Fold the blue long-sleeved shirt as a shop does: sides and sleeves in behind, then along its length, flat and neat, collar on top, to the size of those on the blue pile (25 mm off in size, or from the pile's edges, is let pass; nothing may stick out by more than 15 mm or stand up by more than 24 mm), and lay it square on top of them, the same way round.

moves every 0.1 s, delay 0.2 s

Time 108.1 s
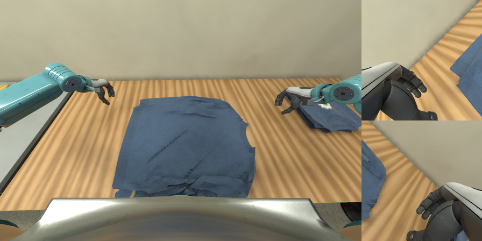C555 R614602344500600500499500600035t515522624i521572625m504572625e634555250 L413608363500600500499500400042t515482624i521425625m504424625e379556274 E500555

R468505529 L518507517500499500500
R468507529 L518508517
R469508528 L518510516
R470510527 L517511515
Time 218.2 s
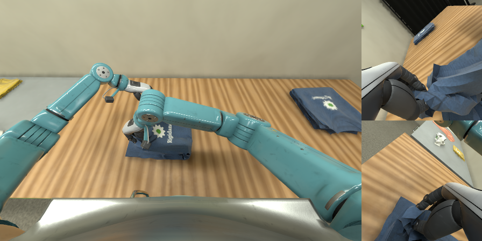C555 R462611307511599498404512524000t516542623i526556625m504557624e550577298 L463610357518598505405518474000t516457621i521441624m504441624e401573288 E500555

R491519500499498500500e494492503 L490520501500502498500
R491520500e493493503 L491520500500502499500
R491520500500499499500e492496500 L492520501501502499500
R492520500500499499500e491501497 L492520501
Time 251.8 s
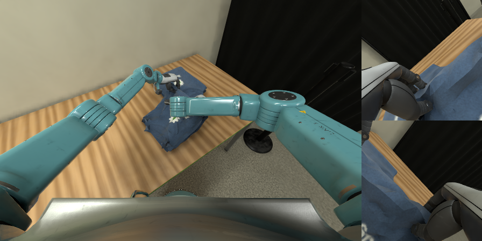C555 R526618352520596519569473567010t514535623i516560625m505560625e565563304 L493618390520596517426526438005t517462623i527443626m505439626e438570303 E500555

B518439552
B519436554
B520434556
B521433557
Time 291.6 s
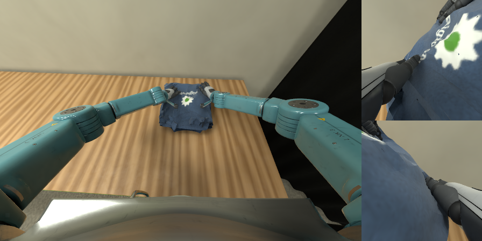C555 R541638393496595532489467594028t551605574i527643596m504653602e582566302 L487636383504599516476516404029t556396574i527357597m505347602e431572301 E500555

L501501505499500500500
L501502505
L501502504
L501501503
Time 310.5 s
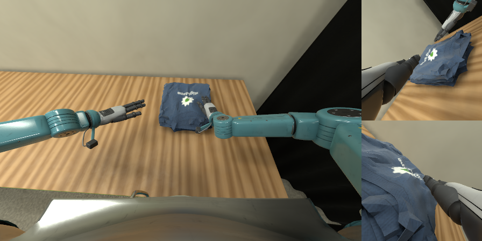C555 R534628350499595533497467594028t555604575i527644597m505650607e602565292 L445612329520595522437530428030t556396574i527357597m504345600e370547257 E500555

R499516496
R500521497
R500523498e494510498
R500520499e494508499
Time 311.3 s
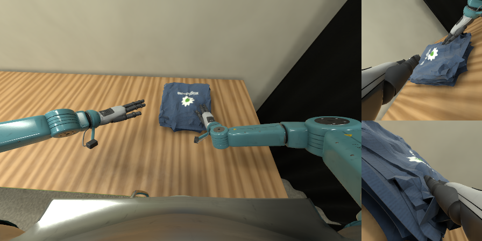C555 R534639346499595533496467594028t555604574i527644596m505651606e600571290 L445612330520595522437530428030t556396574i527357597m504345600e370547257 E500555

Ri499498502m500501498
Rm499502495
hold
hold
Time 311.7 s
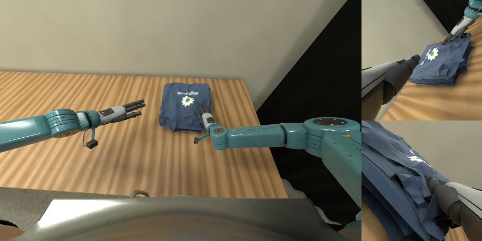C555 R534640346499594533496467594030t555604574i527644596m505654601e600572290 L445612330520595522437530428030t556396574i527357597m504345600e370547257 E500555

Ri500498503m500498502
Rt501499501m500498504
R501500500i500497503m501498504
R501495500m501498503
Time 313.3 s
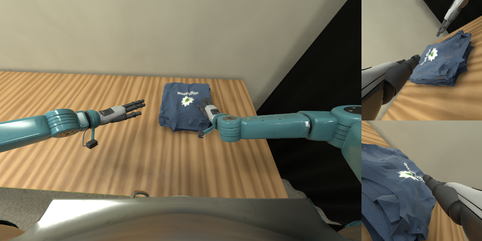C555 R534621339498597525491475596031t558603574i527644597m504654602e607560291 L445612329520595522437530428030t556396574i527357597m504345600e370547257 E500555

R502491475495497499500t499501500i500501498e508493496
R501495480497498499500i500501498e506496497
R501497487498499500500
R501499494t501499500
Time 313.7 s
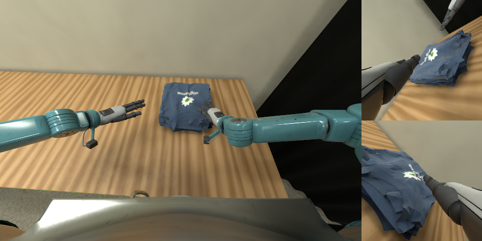C555 R535616329498598519487481597029t556604574i526642599m504654602e611557289 L445612329520595522437530428030t556396574i527357597m504345600e370547257 E500555

hold
Rt499500500
hold
hold
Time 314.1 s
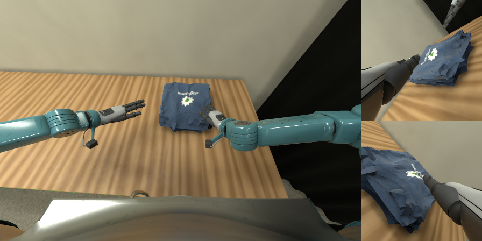C555 R535615325498599517486483598029t557603574i526641600m504654602e612556288 L445612329520595522437530428030t556396574i527357597m504345600e370547257 E500555

hold
R500500506500499500500
R500500513501498500500
R501500520502497500500
R501501525502497500500
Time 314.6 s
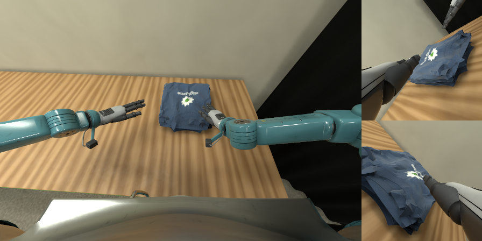C555 R535615327498599517485483597029t556604574i526641600m504654602e612556288 L445612329520595522437530428030t556396574i527357597m504345600e370547257 E500555

R502502531502496501500
R502502536502495501500e498493504
R502502539503495501500e496493506
R501503540503495501500
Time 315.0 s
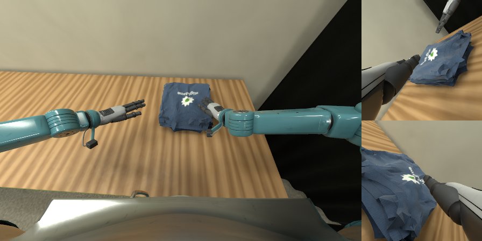C555 R536616339496598519480480596029t556604574i526641600m504654602e612555289 L445612329520595522437530428030t556396574i527357597m504345600e370547257 E500555

R502504539503494501500
R502504537503494501500
R502505534503494501500
R502505533503495501500e490499508
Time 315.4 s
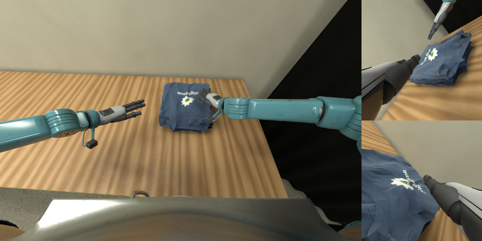C555 R536617356494597523472476593029t556604574i526641600m504654602e609553292 L445612329520595522437530428030t556396574i527357597m504345600e370547257 E500555

R502505531503495501500e490498508
R502505529502496501500e488499509
R501505529502497501500e486501509
R501506529502497501500
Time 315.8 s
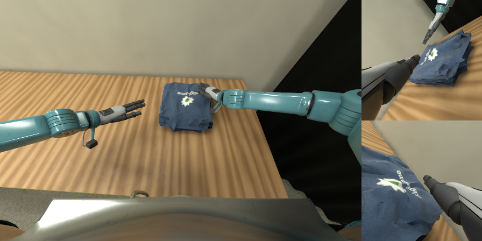C555 R537620369491596525466473590029t556604574i526641600m504654602e605552295 L445612329520595522437530428030t556396574i527357597m504345600e370547257 E500555

R502509527501497500500
R502509526501497500500
R501509524501497501500
R501509521501497501500
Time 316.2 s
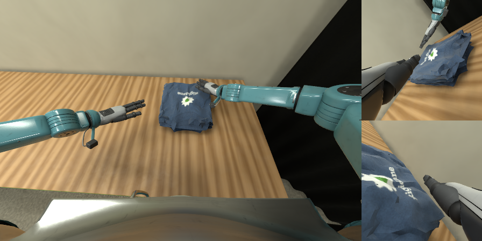C555 R537623381489596526462471588029t556604574i526641600m504654602e599553299 L445612330520595522437530428030t556396574i527357597m504345600e370547257 E500555

R501509516501498500500
R501510512502498500500
R501511508
R500512504
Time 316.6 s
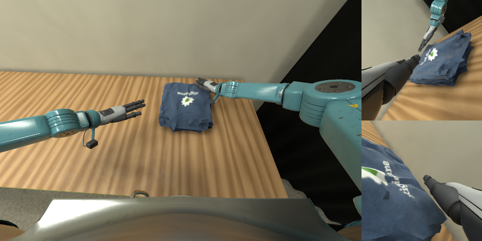C555 R538627389487595527458470586029t556604574i526641600m504654602e590553303 L445612329520595522437530428030t556396574i527357597m504345600e370547257 E500555

R499512503
R500513503500500500500
R500514502
R500514502
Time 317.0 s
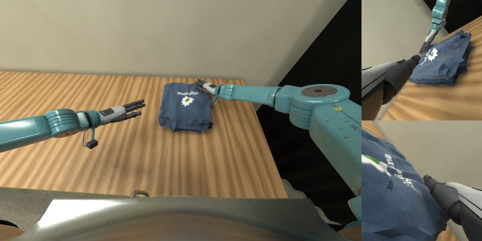C555 R538632392487595528458469585029t556604574i526641600m504654602e586557304 L445612329520595522437530428030t556396574i527357597m504345600e370547257 E500555

R500514502
R500514501
R500513501i501503496
R500512500i501503495
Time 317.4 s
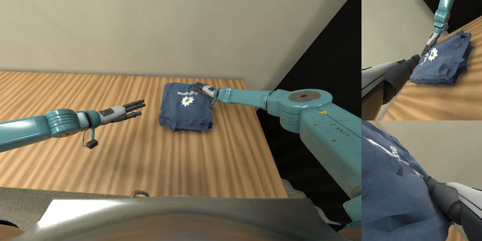C555 R538637392486595528458469585029t556604574i526642600m504654602e582561304 L445612330520595522437530428030t556396574i527357597m504345600e370547257 E500555

R500510500i501503495m500500499
R500509499t500500501i501502496
Ri501502495
Ri501502495m499498501
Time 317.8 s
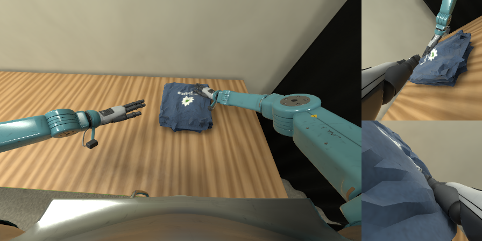C555 R537641393486595529458468585030t555604574i527644596m505655600e578565304 L445612330520595522437530428030t556396574i527357597m504345600e370547257 E500555

Ri500501495m499497502
Rt501499501i500502495m499497503
Ri500500497m499497504
Ri500499499
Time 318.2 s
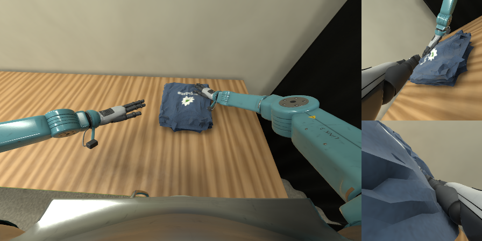C555 R537641393485595529458467585031t556604574i527647592m504655599e578565303 L445612330520595522437530428030t556396574i527357597m504345600e370547257 E500555

Rt499499501i500499502m499496505
Ri500498505m500496506
Ri500497505m500496506
Ri500497505m500495506
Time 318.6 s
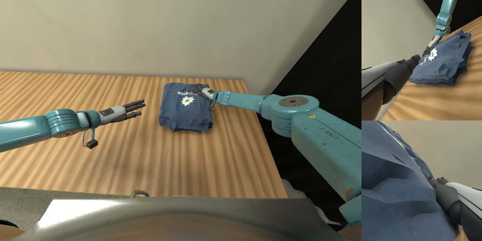C555 R537641393486595529458468585032t555604574i527647592m504655600e578565303 L445612330520595522437530428030t556396574i527357597m504345600e370547257 E500555

Ri500497505
Rt500500501i500497505m500495505
Ri500496505
hold
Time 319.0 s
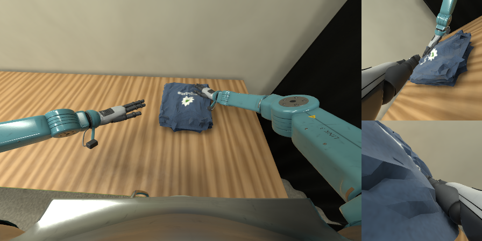C555 R537641393485595529458467585031t555604574i527645595m504654602e578565303 L445612330520595522437530428030t556396574i527357597m504345600e370547257 E500555

hold
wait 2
R501501498
R501496498
R501489498498501499500
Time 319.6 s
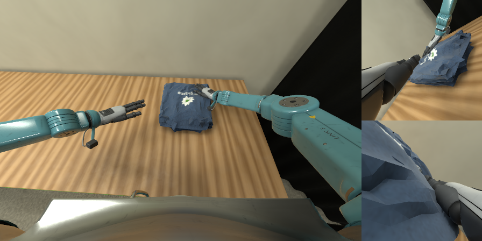C555 R537641393485594529458467584029t555604574i527644597m504653602e578565303 L445612330520595522437530428030t556396574i527357597m504345600e370547257 E500555

R501483497
R501479498499502499500m499499501
R500479498i500501499m500502498
R499484498500502500500i500502498m500503497
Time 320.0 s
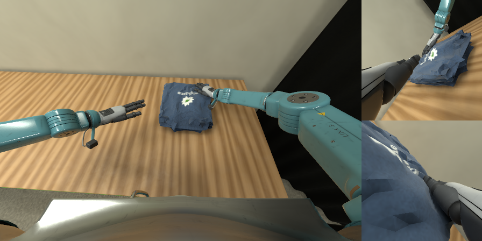C555 R538636392486595528458469585027t555604575i527642599m504650605e582561304 L445612329520595522437530428030t556396574i527357597m504345600e370547257 E500555

R501490498500504500500t500500499i500502498m500503497
R503495498500505500500
R505497498500507500500i500500499
R507498497500507501500i500501499
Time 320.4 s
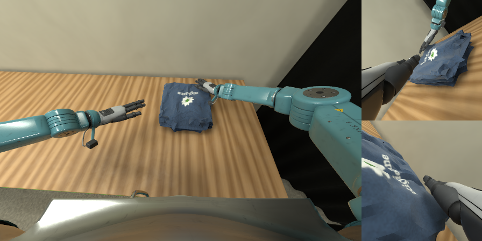C555 R538630392488595529461469587029t555604575i527643598m504653603e587558303 L445612330520595522437530428030t556396574i527357597m504345600e370547257 E500555

R510498497500507500500i500500499
R511499497500508500500
R510499498500508500500
R508500498500507500500e504501498
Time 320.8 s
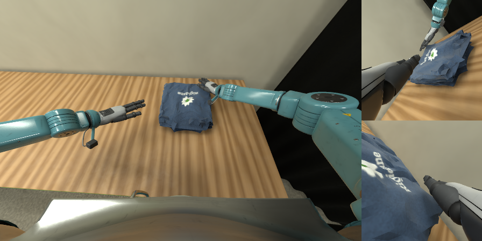C555 R541629390491595530470469590030t555604574i527644597m504653602e591560301 L445612329520595522437530428030t556396574i527357597m504345600e370547257 E500555

R506500499500507500500
R503503499500505500500
R501508500500503500500
R501515501500502500500
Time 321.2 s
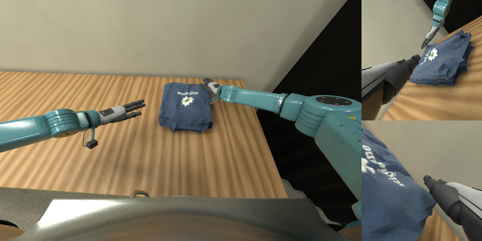C555 R544628390494595531481469593030t555604574i527643597m504653602e593561299 L445612329520595522437530428030t556396574i527357597m504345600e370547257 E500555

R501521501500502500500
R499523501
R500522502500501500500
R500518502
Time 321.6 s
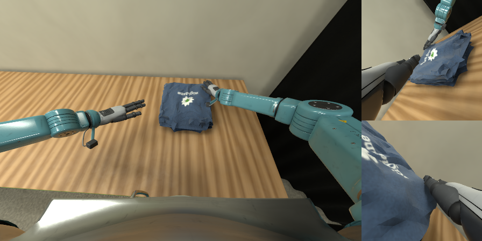C555 R545635390495595531485469594030t555604574i527643597m504653602e589567299 L445612329520595522437530428030t556396574i527357597m504345600e370547257 E500555

R500514501
hold
R501506499499501499500t500500501i500498503
hold
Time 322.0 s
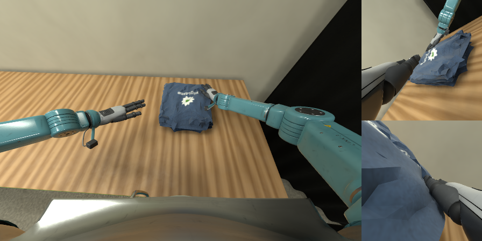C555 R545641391495595531485468594030t555604573i527645594m504653602e586571298 L445612330520595522437530428030t556396574i527357597m504345600e370547257 E500555

Ri499497505
Rt500499502i499496505m501500500
Ri499496505
Ri500496505
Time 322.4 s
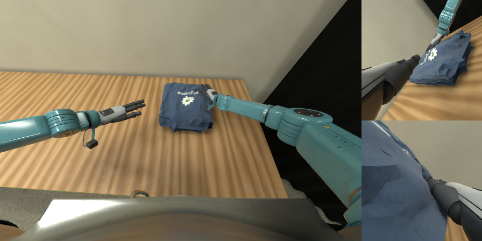C555 R545641391495595532486467594030t555604573i527646594m504654602e586571298 L445612330520595522437530428030t556396574i527357597m504345600e370547257 E500555

Ri500496505
hold
Ri500495505m499500500
hold
R501506499i500495505
hold
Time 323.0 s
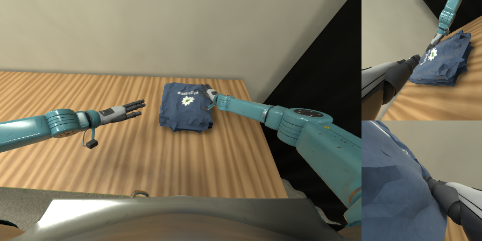C555 R545641391495594533486467593030t555604574i527644596m505654602e586571298 L445612330520595522437530428030t556396574i527357597m504345600e370547257 E500555

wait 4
Ri500495505
R501504499 L501501502
R501501499t500499501i499495506 L502501503499499498500
R502496499 L503502505498497496500
R502491498 L504503507497496495500
R502486498 L505504509496495494500
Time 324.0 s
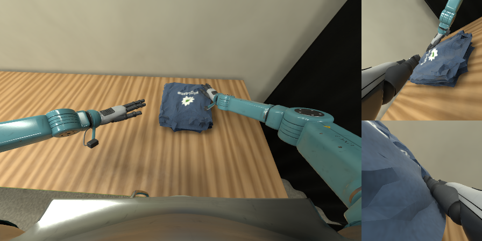C555 R545640391495595532486468594030t555604575i527643598m504654602e586571298 L446612330522595522439531427030t556396574i527357597m504345600e370547257 E500555

R502481499i500498502e511484504 L506503512496494492500
R502479499t500501500i501500500e511483503 L507504513495493491500
R501478499i500502498e510484502 L508505515494492490500
R502481499500500501500t500501499i500504496e509487501 L509505516494492489500
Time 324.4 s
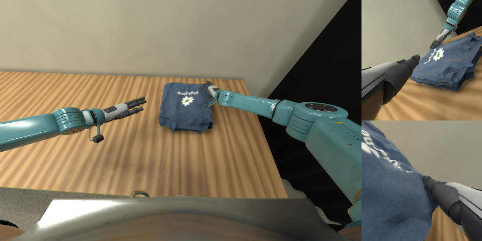C555 R546633390496595531486469594028t556603575i526639602m504654602e590566299 L448613334530594518448532421030t556396574i527357597m504345600e371550260 E500555

R501484500499501504500i500503496e508491500 L509506516494492489500
R502488500499502509500e509496498 L509505517494492489500
R501490501499503513500 L509504518495491489500
R502492501498504516500 L509505517494491489500
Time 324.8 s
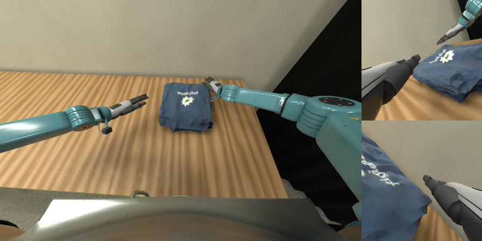C555 R546626390492595530488469594029t556604574i527643598m504654602e594561299 L452616341542590514462531413030t556396574i527357597m504345600e374555265 E500555

R502492500498504517500 L509505517494491489500
R502493500498504517500 L509505518494492489500
R501495500498505517500 L509505518494492490500
R501496501498505517500 L509504518495492490500
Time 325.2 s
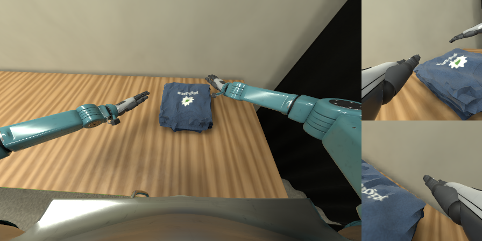C555 R546622390472592529501470595029t556604574i527643597m504654602e598561297 L457617348555583512479528406030t556396574i527357597m504345600e378561268 E500555

R502497500498504517500 L509504518495491489500
R502497500498504517500 L510504518494491489500
R501498500498505517500 L510504519494492489500
R501499500498505517500 L510503519496492488500
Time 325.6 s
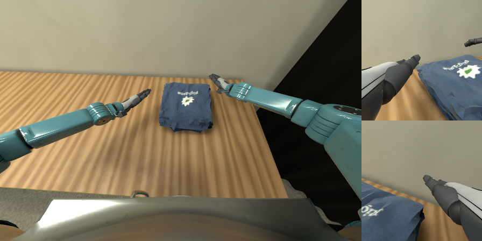C555 R546620390452583529514474596029t556604574i527643597m504654602e601564294 L461619356566574513495522402030t556396574i527357597m504345600e383568272 E500555

R501500500498504517500 L509503519497492487500
R500501500499504516500 L509504519498493487500
R500501501499504516500 L510504520498493487500
R499503501499503515500 L510505519498493487500
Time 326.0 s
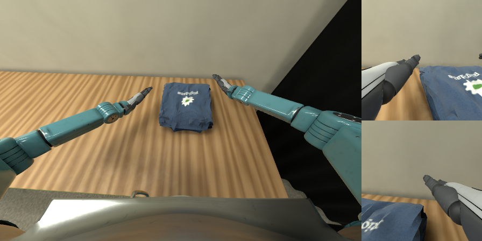C555 R546619390435570530525482595029t556604574i527643597m504654602e601568292 L466620364577562516509515401030t556396574i527357597m504345600e390574275 E500555

R499502501499503515500 L510504520498493487500
R499502501499503515500 L510503521498493487500
R499503502499504516500 L511503521498492487500
R498504502499504516500 L511504521498492487500
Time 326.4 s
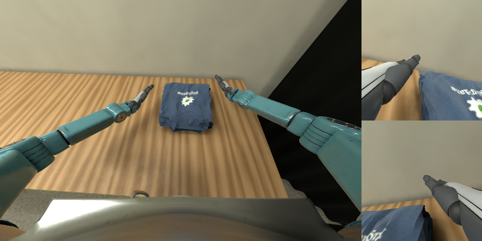C555 R545619391423554533533490594029t556604574i527643597m504654602e600572290 L471621372585547522521508403030t556396574i527357597m504345600e397579279 E500555

R498503502499503515500 L511505521497493487500
R497503502499503515500 L511503522498493487500
R498504503499503515500 L511503522498493487500
R497505502499503515500 L511504521497493488500
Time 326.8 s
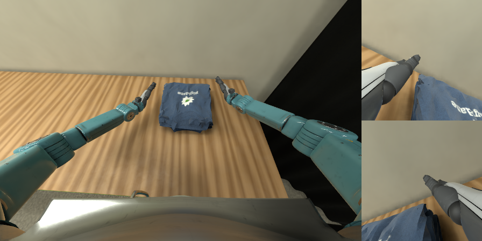C555 R544620392413534537539501592029t556604574i527643597m504654602e596575290 L476622383591529531533499406030t556396574i527357597m504345600e410583285 E500555

R497504503500503514500 L510503520497493489500
R497505502499503512500 L509503517498494490500
R498504501499503510500 L508502514499495492500
R499503501499502508500 L506501512499496494500
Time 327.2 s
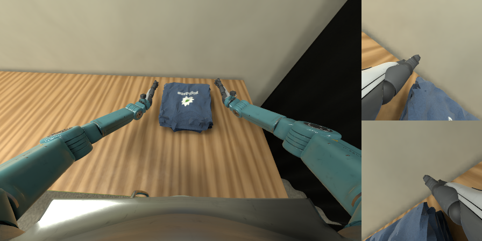C555 R542621393410518540542510590029t556604574i527643597m504654602e592578291 L480622390591516538539490409030t556396574i527357597m504345600e419583290 E500555

R499502501500501506500 L504501509499497495500
R499501501500501503500 L502500506
R499501501 L501501503500499499500
hold
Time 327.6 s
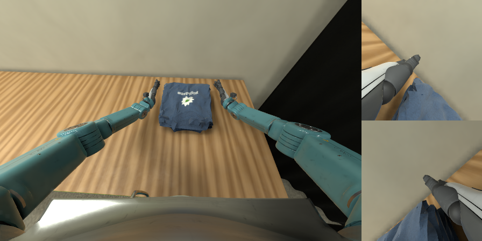C555 R542621393410509542543515589029t556604574i527643597m504654602e588580291 L482622395590508542543485411030t556396574i527357597m504345600e428582294 E500555

L501500500
hold
hold
R498500500 L501500500
